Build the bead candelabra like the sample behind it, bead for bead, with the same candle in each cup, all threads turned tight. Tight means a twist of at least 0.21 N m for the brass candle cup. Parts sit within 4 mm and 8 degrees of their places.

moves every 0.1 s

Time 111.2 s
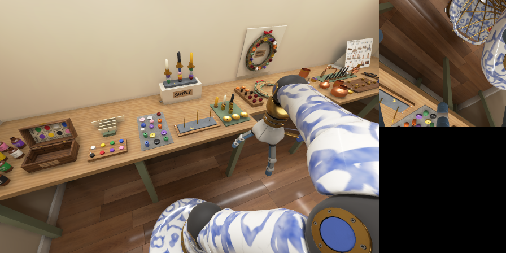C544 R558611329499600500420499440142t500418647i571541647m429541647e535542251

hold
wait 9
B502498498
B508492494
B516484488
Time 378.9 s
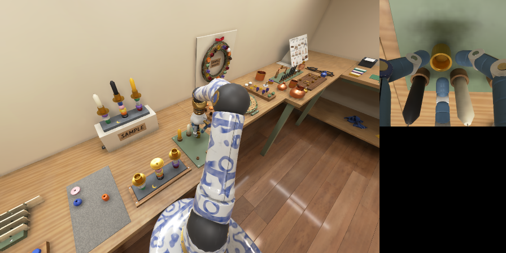C544 R508658400500600500401500484036t500474647i522513646m477513646e523557330

R500516500
R500507500
R500502500
hold
Rt500505500i497498500m504498500
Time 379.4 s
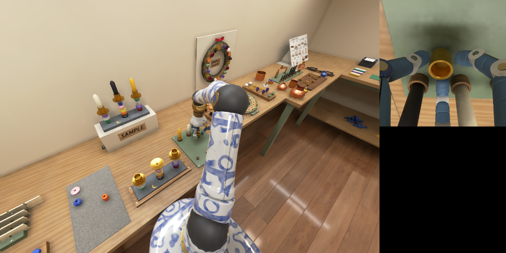C544 R508662400500600500401500484036t500474647i522513646m477513646e523559332

hold
Rt500505500
Rt500499500i497498501m504498501
Ri497498501
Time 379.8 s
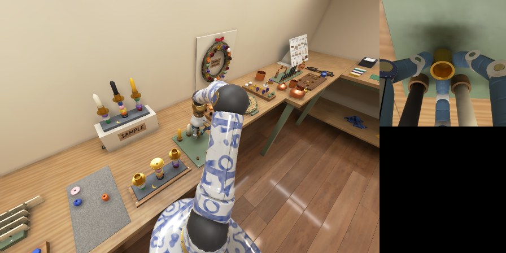C544 R508662400500600500401500484028t500477647i519511647m481511647e523559332

Ri496498500m504498500
Rt500501499i499500499m502499499
Rt500513495i485492492m516491491
Rt500524488i472484481m529484480
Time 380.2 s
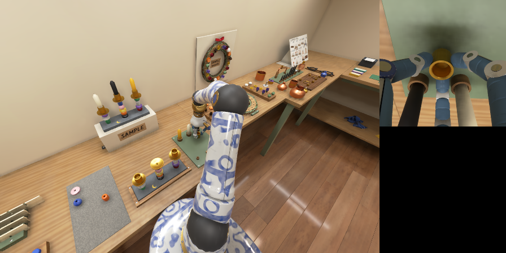C544 R508662400500600500401500484023t500479646i517509646m484509646e523559332

Rt500531482i464480470m536479469
Ri465480471m535480470
Ri466480472m535480471
Rt500528483
hold
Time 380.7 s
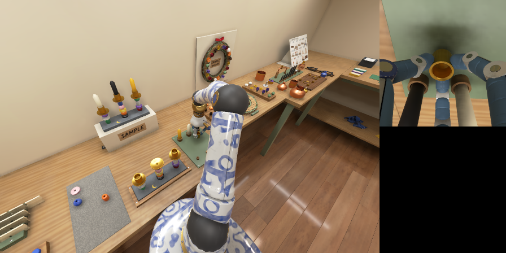C544 R508662400500600500401500484021t500480645i515509645m484509646e523559332

hold
R500491500
R500480500
R500464500
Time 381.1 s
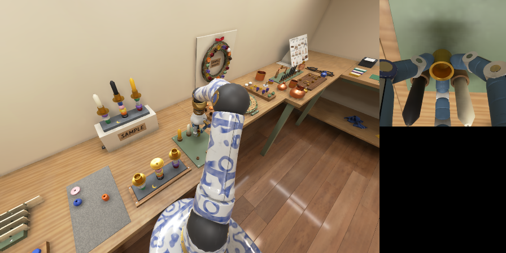C544 R509656400500600500401500484021t500480645i515509645m484509646e523557330

R498454498500499500500
R490458486500495500500
R482470474499491500500
R475476464499487500500
